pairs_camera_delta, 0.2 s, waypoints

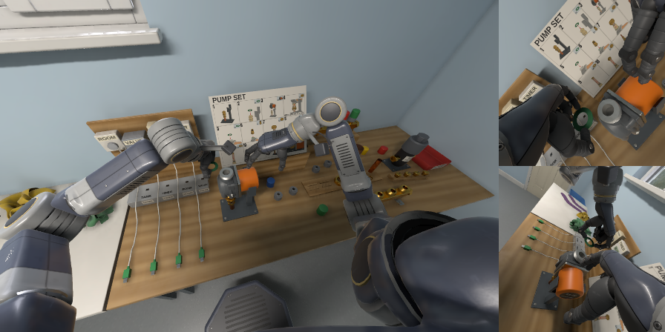R 50 -1 531, -14 65 75, -99 -13 -8, 90, tips 15 -5 124, 23 99 126, 6 100 125, -10 40 66, -21 39 60. L -126 5 548, 0 66 75, -5 75 -66, 23, tips 16 -20 106, 17 -73 108, 6 -44 67, -10 -41 60, -21 -40 54. Base. Head -14 49. Camera 708, 0 -66 -75

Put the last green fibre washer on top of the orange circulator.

R: position x=-8 y=+3 z=+3 grip=+1 thumb thumb_x=+0 thumb_y=+0 thumb_z=+0 index index_x=+0 index_y=+0 index_z=+0 middle middle_x=+0 middle_y=+1 middle_z=+0 ring ring_x=+0 ring_y=+0 ring_z=+0 little little_x=+0 little_y=+0 little_z=+0 | L: position x=+7 y=+2 z=+1 rotation rx=+0.2 ry=+0.4 rz=-0.3 grip=-4 thumb thumb_x=+0 thumb_y=-2 thumb_z=-1 index index_x=+0 index_y=+3 index_z=-2 middle middle_x=+0 middle_y=+0 middle_z=+1 ring ring_x=+0 ring_y=+0 ring_z=+0 little little_x=+0 little_y=+0 little_z=+0 | base forward=+0 left=+0 turn_left=+0.0
